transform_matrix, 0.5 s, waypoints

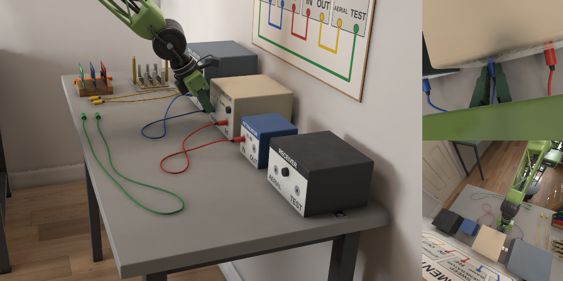R 1132 82 841, 48 8 -87, 16 -99 0, 12. Base. Camera 885 -1241 1344, 17 90 -40, 98 -18 2
matrix: 0.860 0.163 0.484 1.132 0.144 -0.987 0.078 0.082 0.490 0.003 -0.872 0.841; gripper: 0.012
base: 0.000 0.000 0.000

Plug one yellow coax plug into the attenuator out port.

matrix: 0.860 0.163 0.483 1.130 0.144 -0.987 0.078 0.082 0.489 0.003 -0.872 0.844; gripper: 0.026
